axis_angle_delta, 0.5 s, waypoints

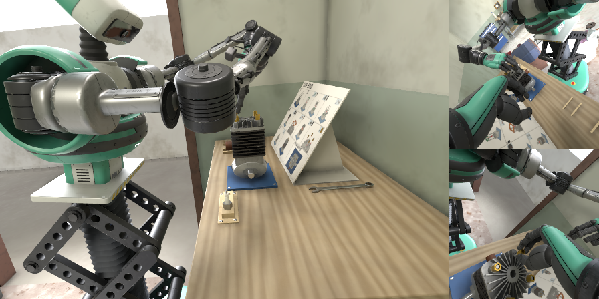R 392 126 221, -7 10 -99, -59 80 12, 4, tips 15 38 124, 24 58 126, 6 57 125, -10 43 56, -22 41 51. L 442 344 282, 0 0 -100, 34 94 0, 20, tips 15 -30 124, 24 -65 126, 7 -64 125, -10 -40 66, -21 -39 59. Base. Camera 374 -680 347, -4 95 -30, 100 1 -9

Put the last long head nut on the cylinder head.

right position: 0.0 0.0 -0.4; gripper: 0.0; thumb: 0.0 0.3 -0.2; index: -0.1 -0.2 -0.1; middle: 0.0 -0.2 -0.1; ring: 0.0 -0.1 0.3; little: 0.1 0.0 0.2
left position: 0.0 0.0 0.0; thumb: 0.0 0.0 0.1; index: 0.1 0.0 0.0; middle: 0.0 0.0 0.0; ring: 0.0 0.0 0.0; little: 0.0 0.0 -0.1
base: 0.0 0.0 0.0
